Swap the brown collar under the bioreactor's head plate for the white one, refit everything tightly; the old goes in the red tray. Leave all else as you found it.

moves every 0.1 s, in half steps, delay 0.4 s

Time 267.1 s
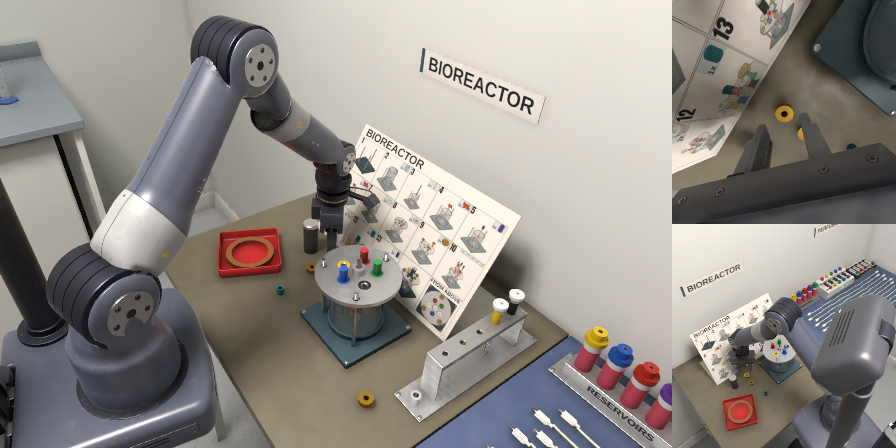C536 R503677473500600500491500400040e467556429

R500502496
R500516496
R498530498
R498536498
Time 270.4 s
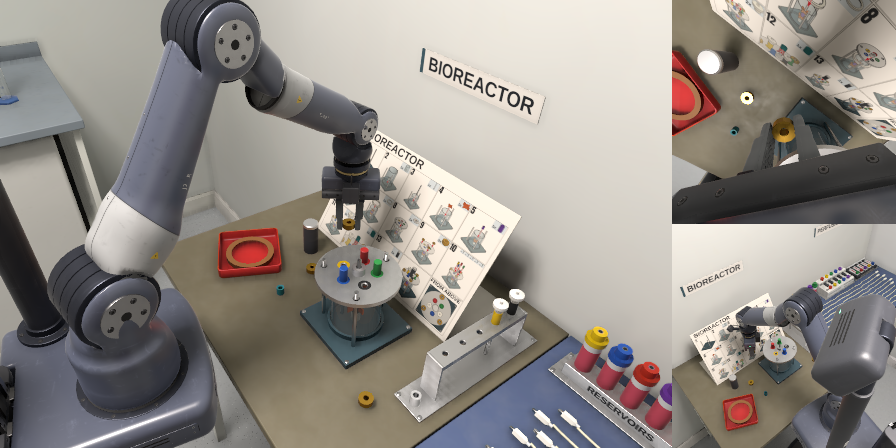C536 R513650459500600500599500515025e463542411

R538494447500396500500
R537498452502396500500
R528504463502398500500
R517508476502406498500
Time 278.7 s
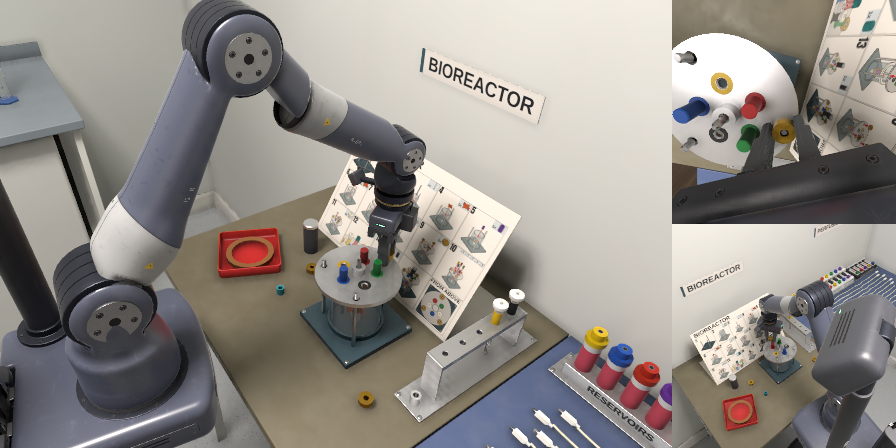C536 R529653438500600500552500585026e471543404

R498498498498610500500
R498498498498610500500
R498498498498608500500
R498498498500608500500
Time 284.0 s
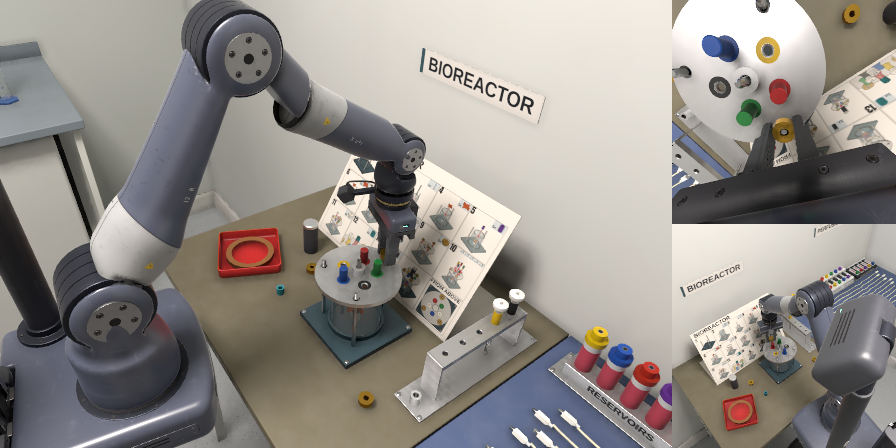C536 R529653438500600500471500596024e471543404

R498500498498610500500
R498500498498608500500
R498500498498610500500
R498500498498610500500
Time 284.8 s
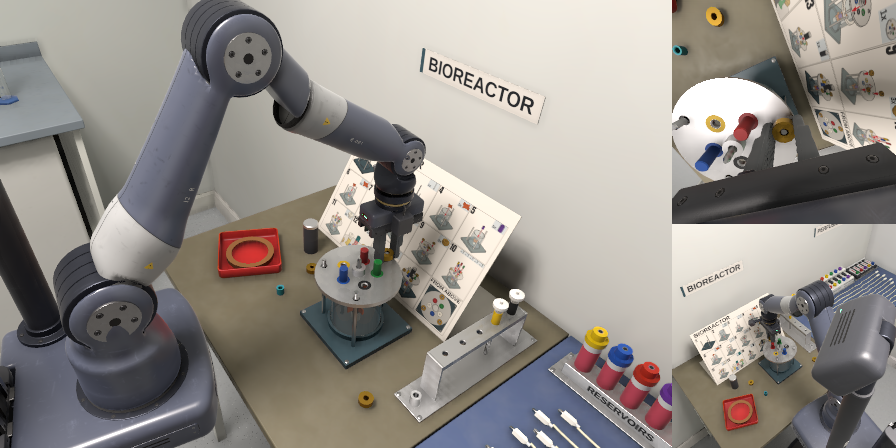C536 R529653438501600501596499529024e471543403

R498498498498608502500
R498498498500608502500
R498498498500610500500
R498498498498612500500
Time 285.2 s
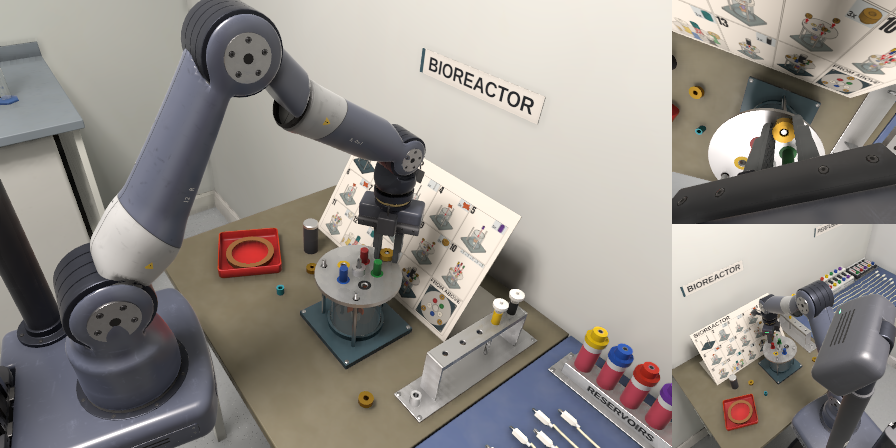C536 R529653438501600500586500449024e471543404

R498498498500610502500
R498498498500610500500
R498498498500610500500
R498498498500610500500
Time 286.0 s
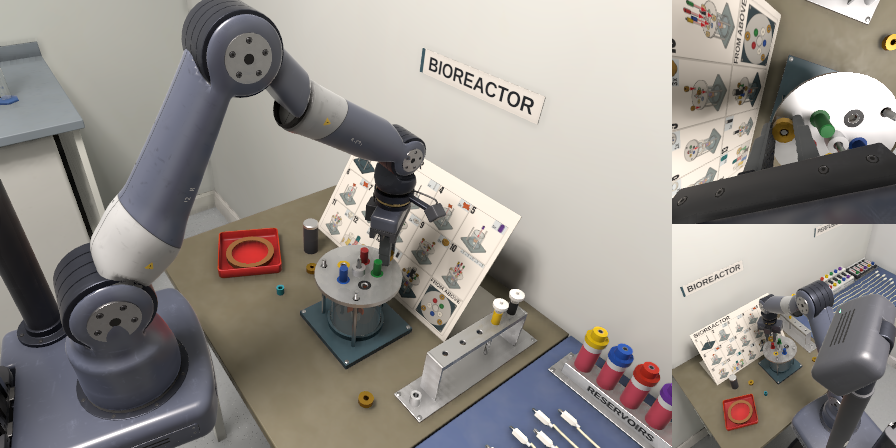C536 R529653438500600500452500412024e471543404

hold
hold
hold
R498498498500454500500
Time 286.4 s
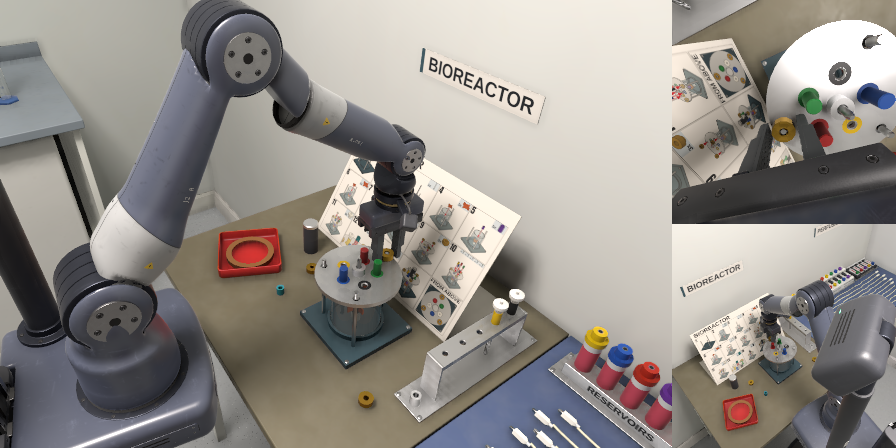C536 R529653438500600501411501454032e471543403

R498498498500410500500
R500498498500392500500
R500500500500390500500
R500500498500390500500
R500498498500392500500
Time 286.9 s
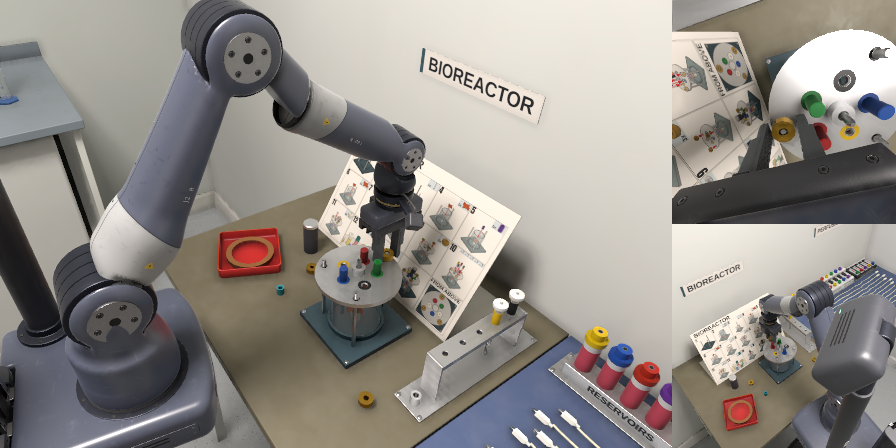C536 R528653438500600500424500434032e471543403

R498498498500390502500
R498498498502390502500
R500500498502390500500
R500498498502390500500
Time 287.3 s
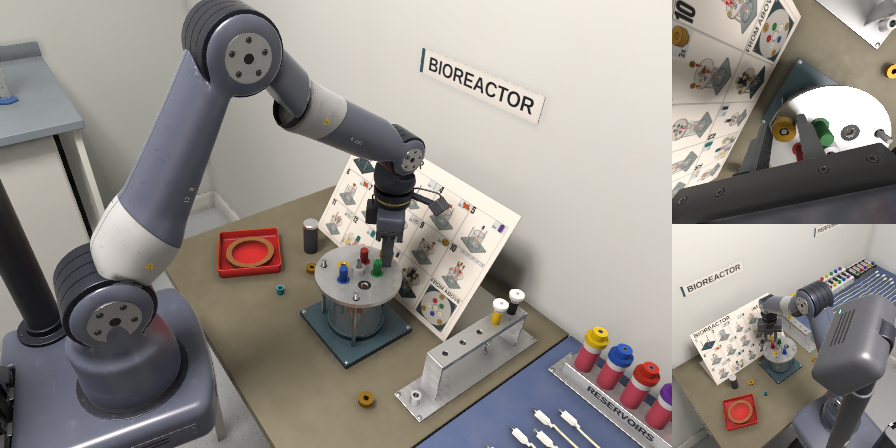C536 R529653438500600500496500400032e471543404

R498498498500392500500
R500500498500392500500
R500500498500390500500
R500498498502390500500
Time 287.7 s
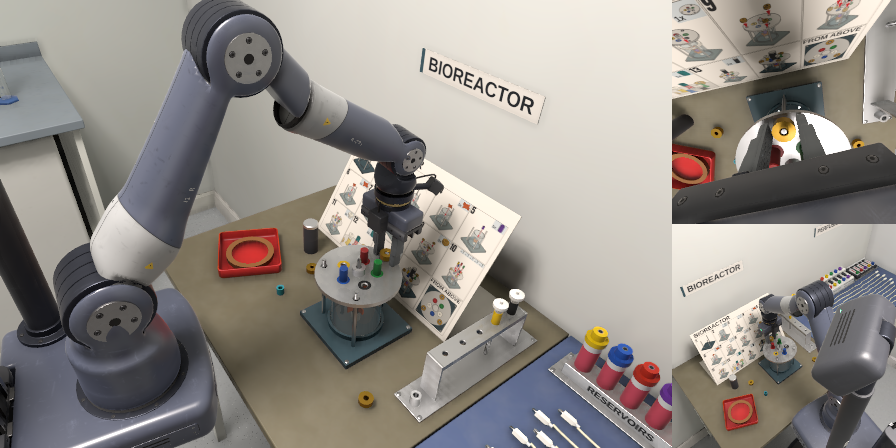C536 R529653438500600500571500429032e471543404

R498498498502390500500
R498498498500390500500
R500498498500390500500
R500500498502392500500
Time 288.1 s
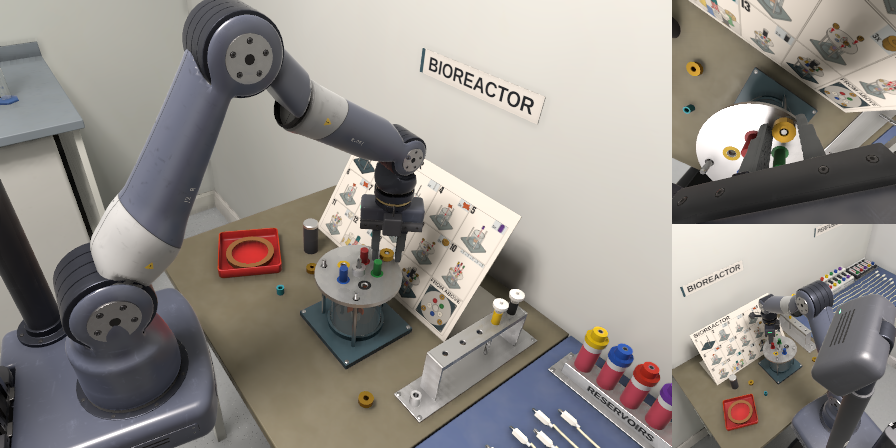C536 R529653438500600500599500513032e471543404

R500500498502392500500
R498498498500392500500
R498498498500392500500
R500498500502398500500
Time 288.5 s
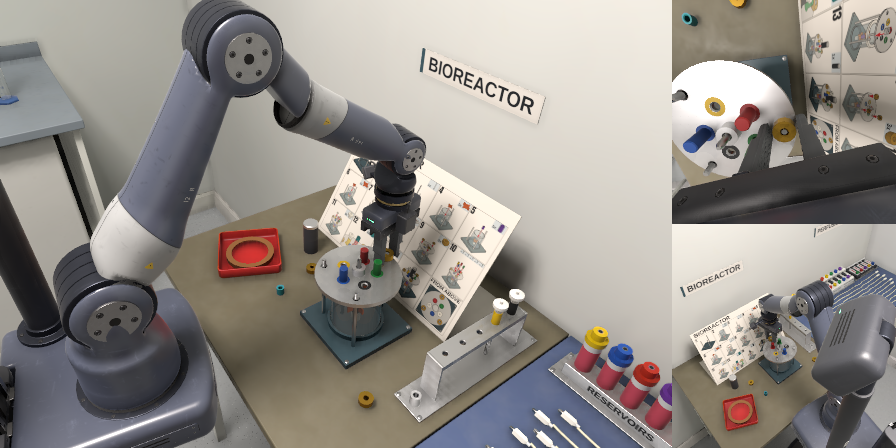C536 R529653438500600500557500582032e471543404

R500498498502436500500
R500498498500478500500
hold
R498500498500500500468
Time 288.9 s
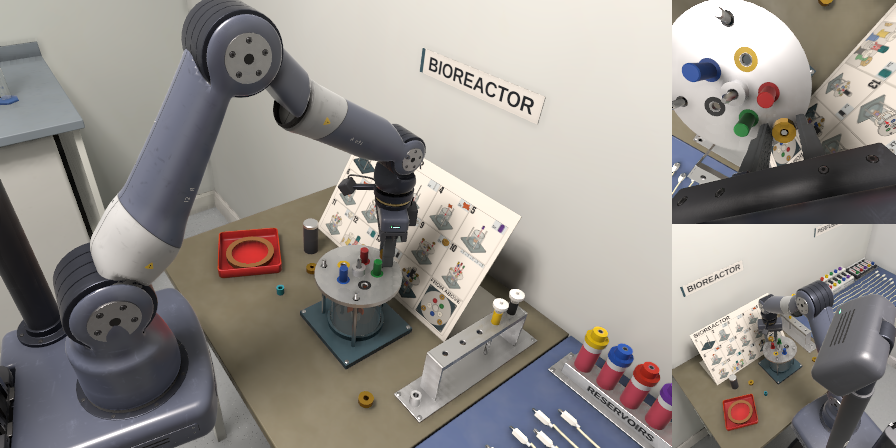C536 R529653438500600500490500599032e471543404

R498500498
hold
hold
hold
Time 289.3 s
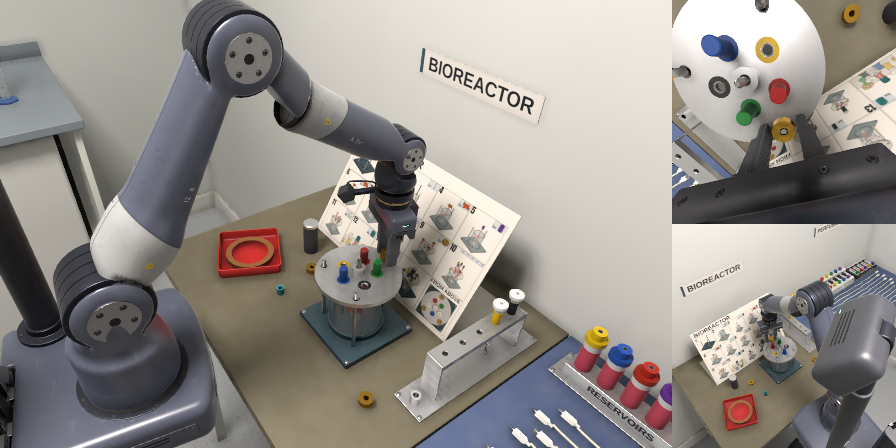C536 R529653438500600500471500596032e471543404

hold
R498498498500546500500
R498498498500592500500
R498498498500608500500
R498498498500608500500
R498498498498610500500
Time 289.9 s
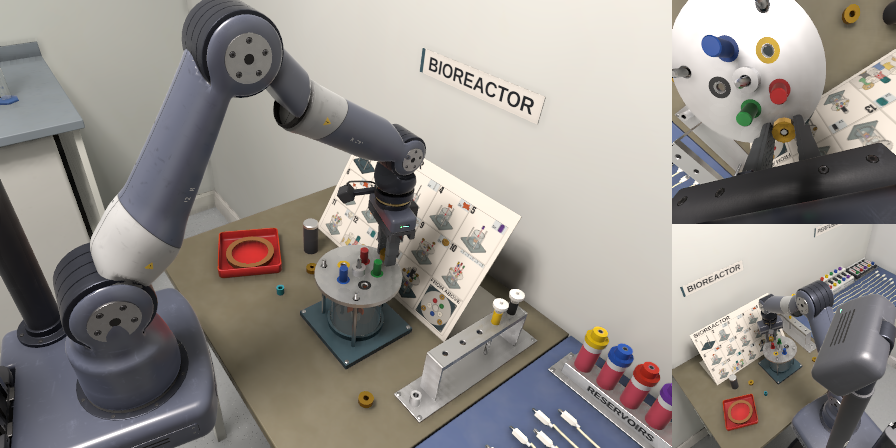C536 R529653438500600500475500597026e471543404

R498498498498608500500
R498498498498610500500
R498498498498610500500
R498498498498610500500
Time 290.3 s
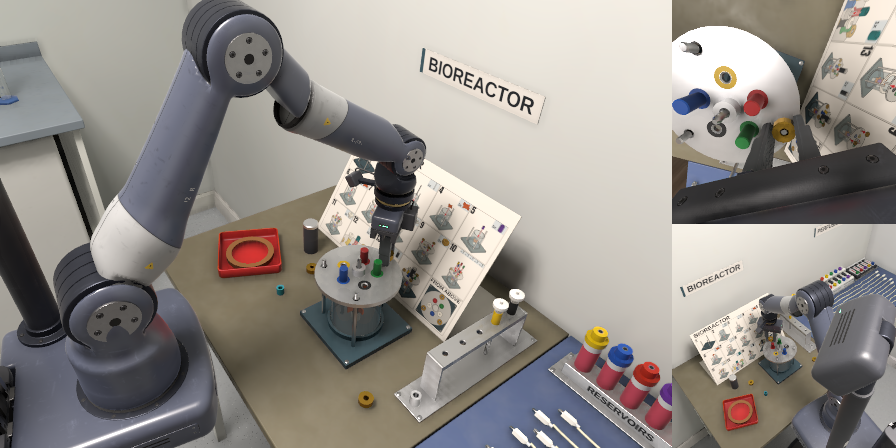C536 R529653438500600500544500590026e471543404

R498498498498610500500
R498498498498610500500
R498498498500610500500
R498498498500608500500
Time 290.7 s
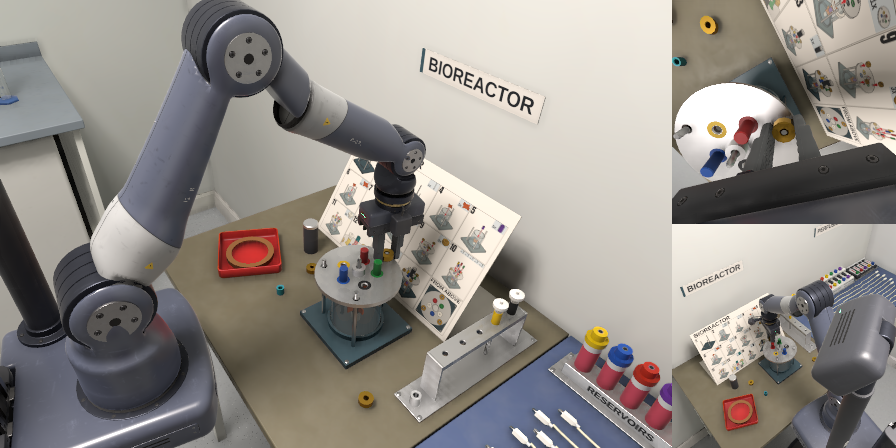C536 R529653438500600501596500529026e471543403

R498498498500610500500
R498498498500610500500
R498498498498610500500
R498498498498608500500
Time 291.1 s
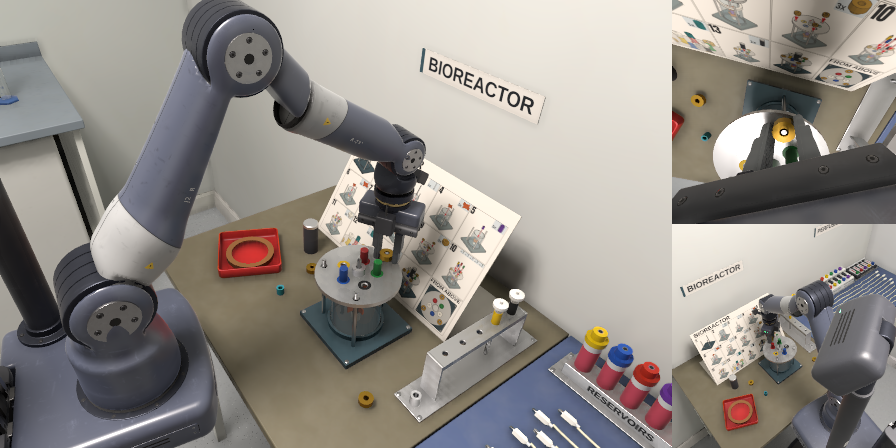C536 R529653438500600500581500441026e471543404

R498498498498610500500
R498498498498612500500
R498498498498610500500
R498498498498610500500
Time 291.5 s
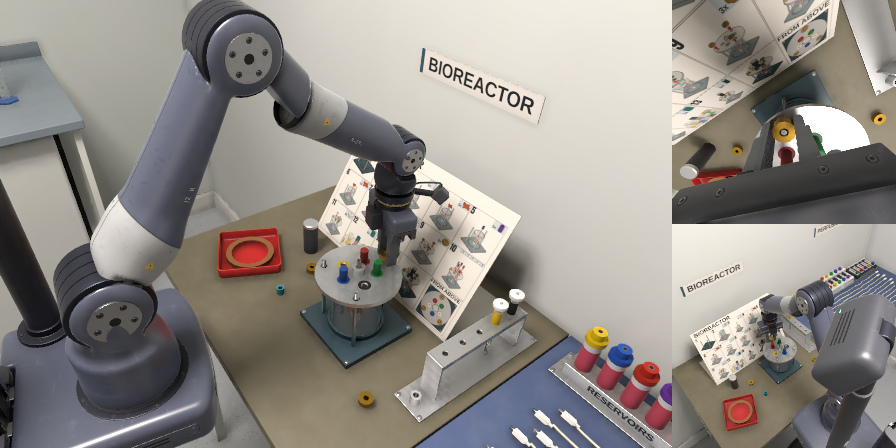C536 R529653438500600500513500401026e471543404

R498498498498602500510
R498496498498562502507
R498498498500524502500
R500500498500504500500
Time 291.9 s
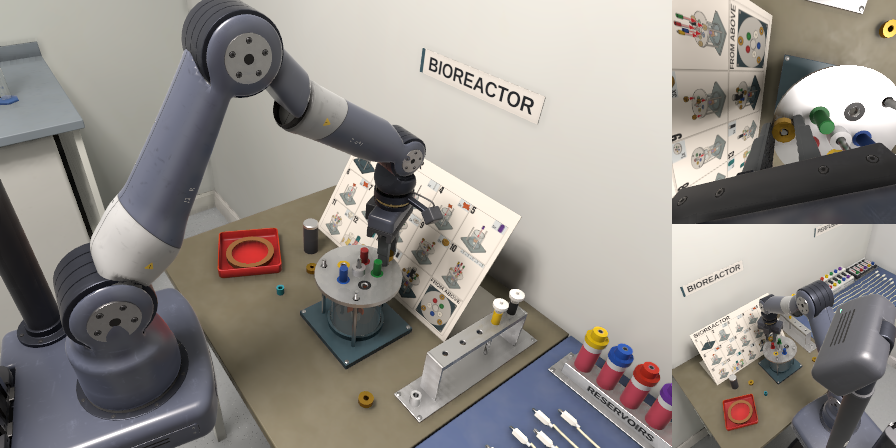C536 R529653438500600501444501417026e471543403

hold
hold
hold
R498498498500454500500
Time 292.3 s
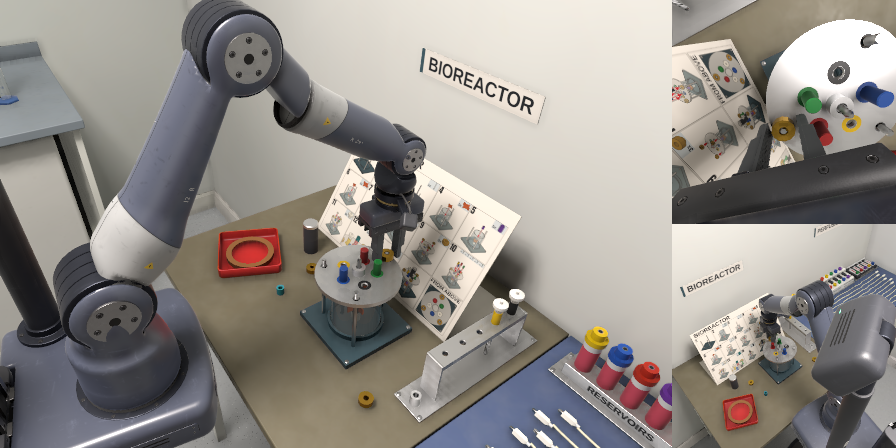C536 R529653438500600500411500454033e471543404

R498498498500408500500
R500498498502392500500
R500498498502390500500
R500498498500390500500
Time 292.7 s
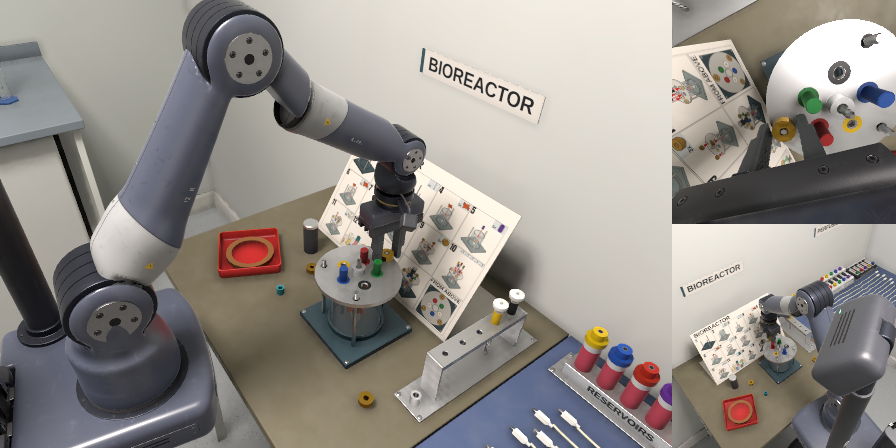C536 R529653438500600500413500450033e471543404

R498500498500390500500
R498500498500392500500
R500498498502392500500
R500498498502390502500
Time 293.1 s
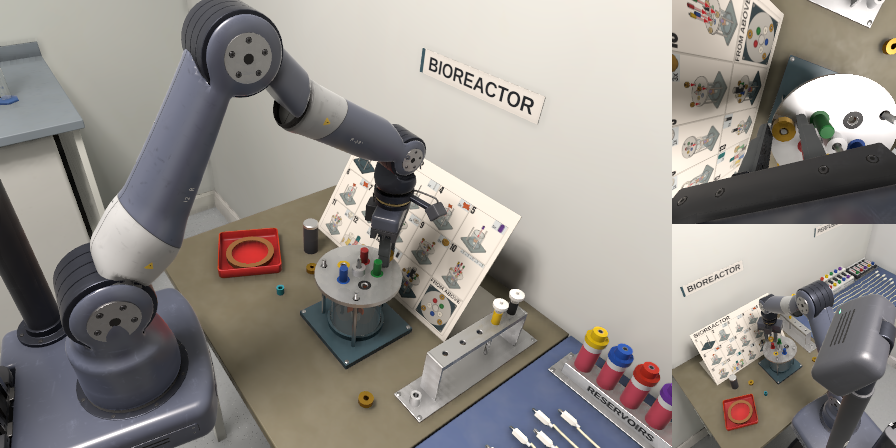C536 R529653438500600500476500403033e471543404

R500498498500390500500
R498500498500390500500
R498498498500390500500
R500498498500390500500
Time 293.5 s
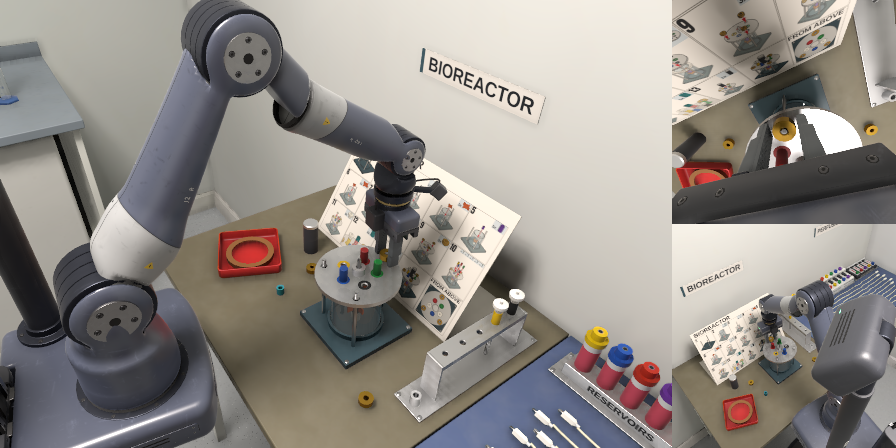C536 R529653438500600500554500416033e471543404

R500498500502390500500
R498500498502392500500
R498500498500392500500
R500498498500390500500
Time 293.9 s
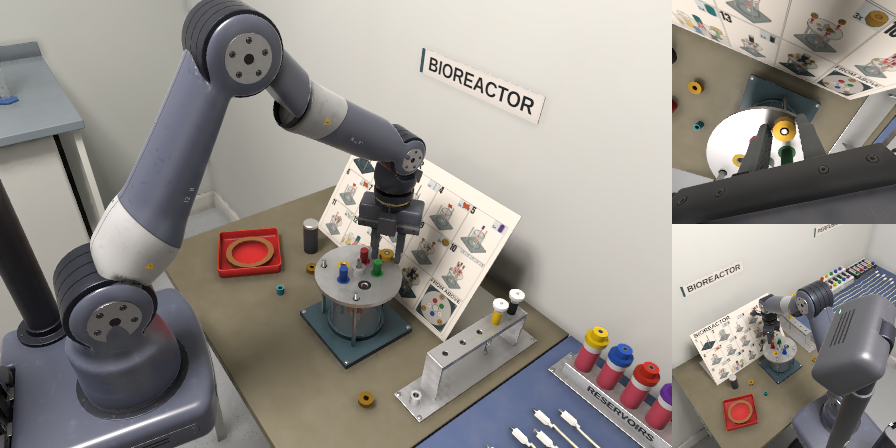C536 R529653438500600500600500493033e471543404

R500498498502390500500
R500498498502390500500
R498498498500392500500
R498500498500390500500
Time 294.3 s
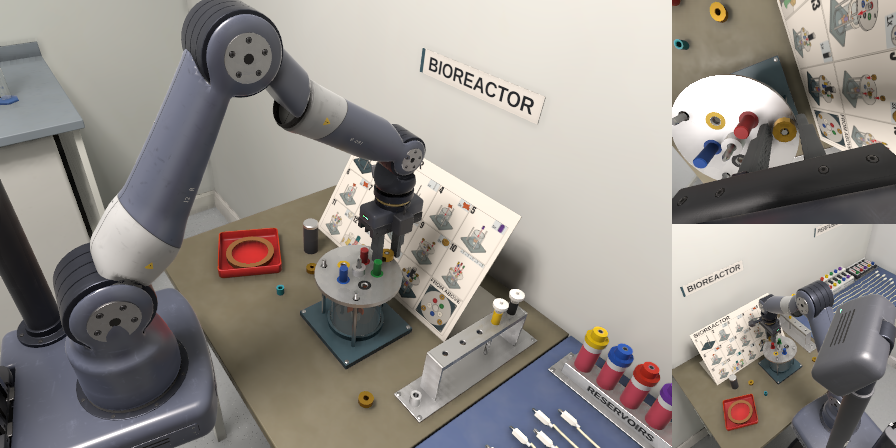C536 R529653438500600500573500568033e471543404

R500500498502398500500
R500498498500436500500
R500498498500478500500
hold
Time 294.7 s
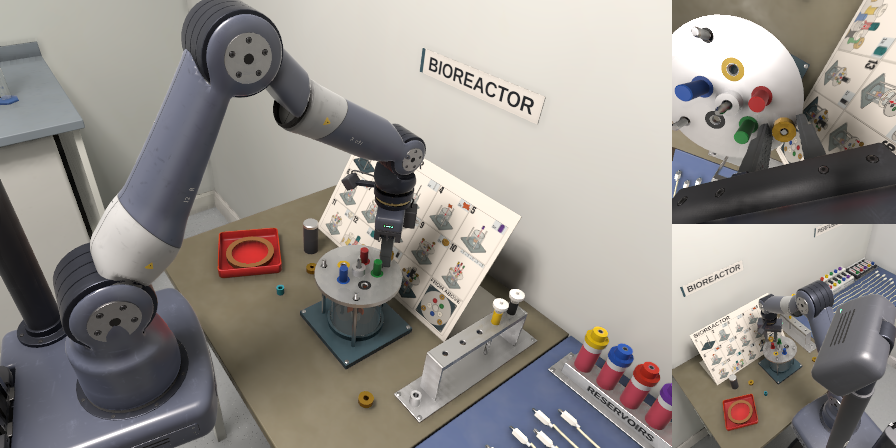C536 R528653438500600500499500600033e471543404

R498500498500500500467
hold
hold
hold
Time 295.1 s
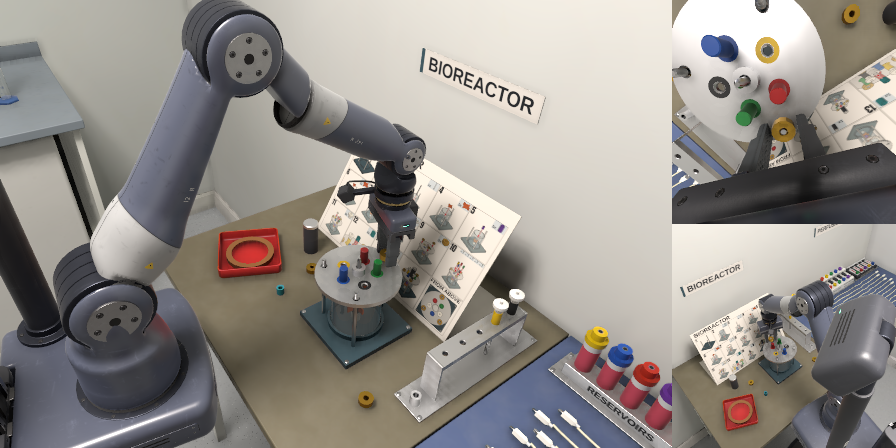C536 R529653438500600500471500596033e471543404

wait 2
R498498498500548500500
R498498498500594500500
R498498498500608500500
R498498498500608500500
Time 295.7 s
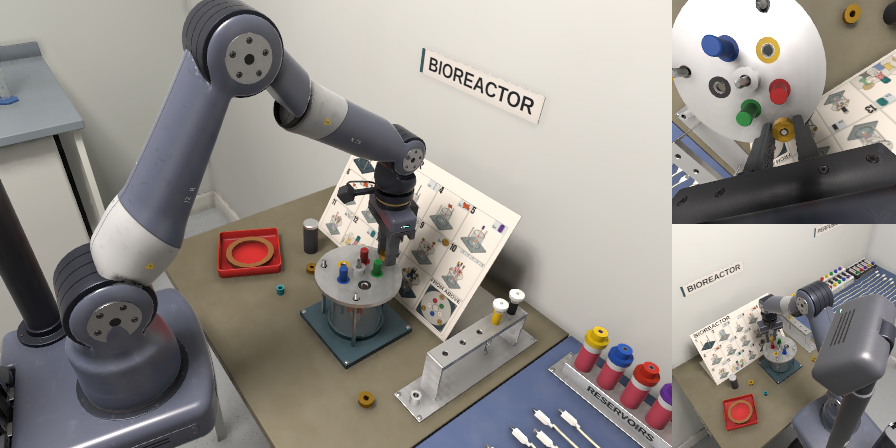C536 R529653438500600500471500596025e471543404

R498498498500610500500
R498498498498610500500
R498498498498610500500
R498498498498608500500
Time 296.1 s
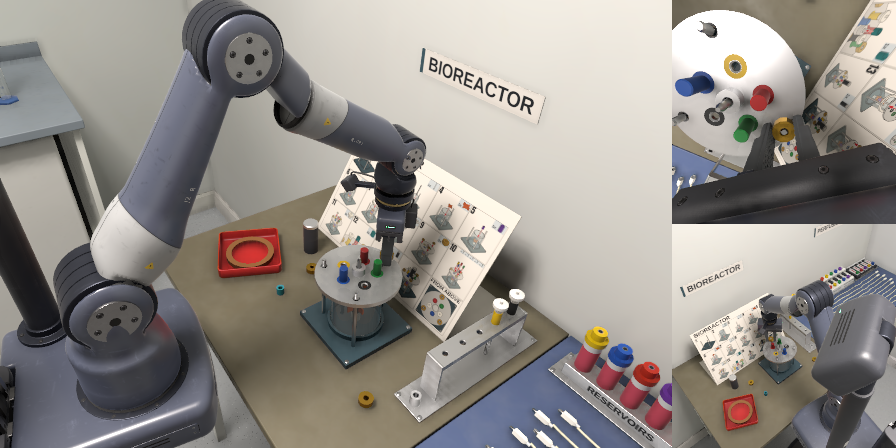C536 R529653438500600500525500597025e471543404

R498498498498608500500
R498498498498610500500
R498498498498610500500
R498498498500610500500
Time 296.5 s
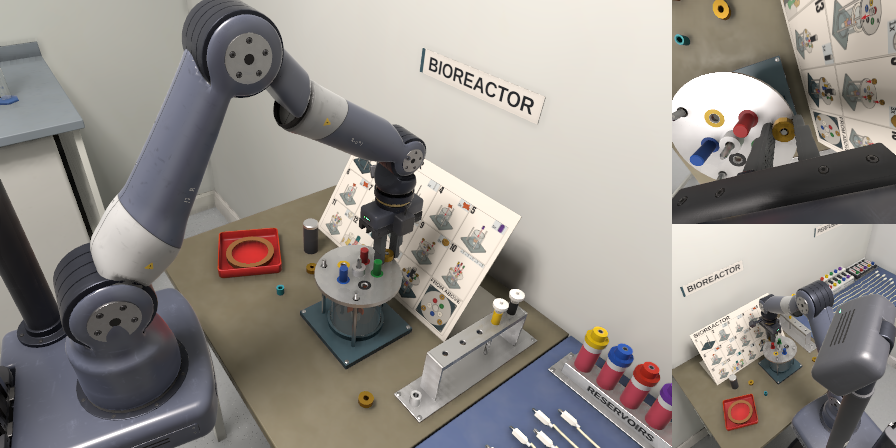C536 R529653438500600501589500546025e471543404

R498498498500612500500
R498498498500612500500
R498498498500612500500
R498498498500610500500
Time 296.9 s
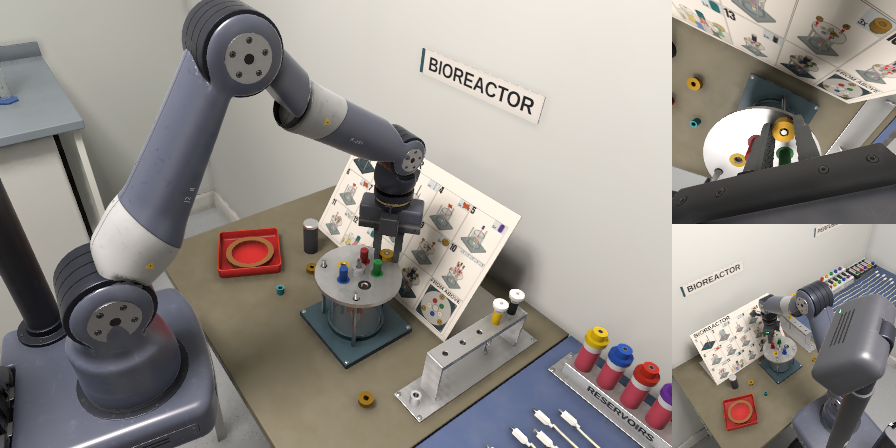C536 R529653438500600500595500467025e471543404

R498496498500610500500
R498496498500612500500
R498496498498610500500
R498496498498610500500
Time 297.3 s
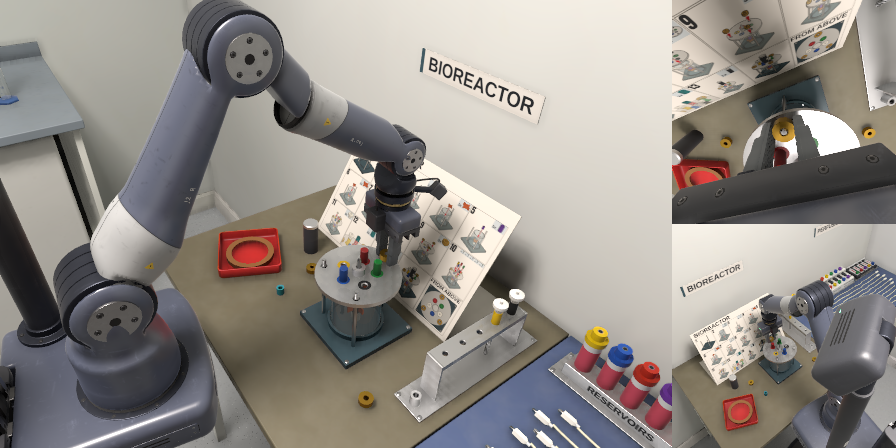C536 R529653438500600500530500405025e471543404

R498496498498612500500
R498496498500610500500
R498496498498612500500
R498496498498610500500
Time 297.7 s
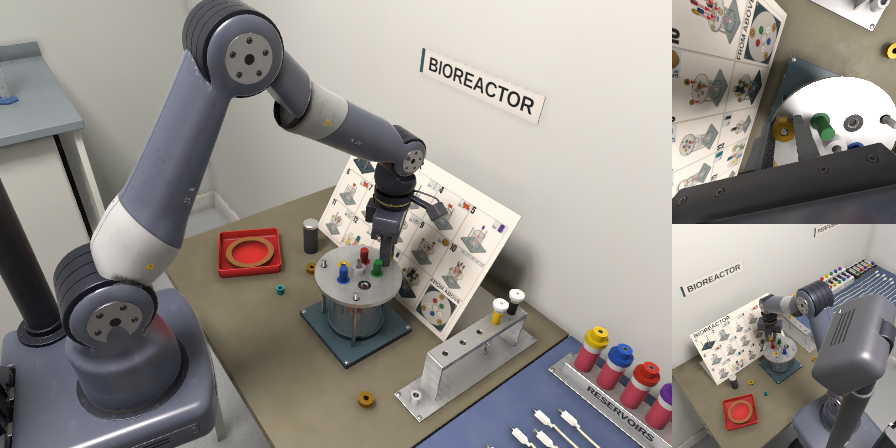C536 R529653438500600500460500409025e471543404

R498496498498608500500
R498496498500610500500
R498496498500610500500
R498496498500604500510
